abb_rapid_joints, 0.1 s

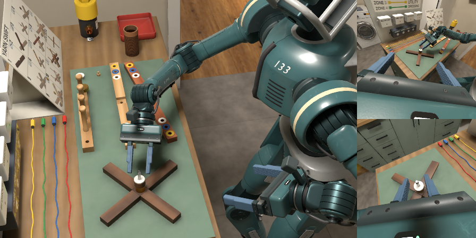R joints 48 22 -55 96 -111 55 -22, 495 66 114, 22 78 -58, 96 -27 1, 39. L joints -41 51 79 132 125 -74 142, 297 346 330, 64 -66 -39, -75 -66 -11, 110. Torso joints 438. Base. Camera 582 1043 1221, -14 -71 -69, -98 20 0
T_ROB_R: MoveAbsJ [47.7,22.2,-55.4,96.5,-110.7,54.6,-21.7], vmax, fine, tool0;
T_ROB_R: g_MoveTo 39.0;
T_ROB_L: MoveAbsJ [-40.7,51.1,79.1,132.1,125.3,-74.4,141.9], vmax, fine, tool0;
T_ROB_L: g_MoveTo 110.0;
Set_torso [438.0];
Set_base [0.0,0.0,0.0];

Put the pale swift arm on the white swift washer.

T_ROB_R: MoveAbsJ [50.1,22.2,-54.5,98.1,-110.1,57.1,-19.1], vmax, fine, tool0;
